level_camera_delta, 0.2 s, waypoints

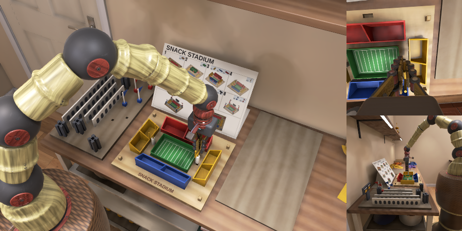R 90 975 664, 0 100 0, 86 0 -50, 5. Base. Camera 1085, -1 76 65, 100 1 0

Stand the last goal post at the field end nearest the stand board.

R500504500500500500495
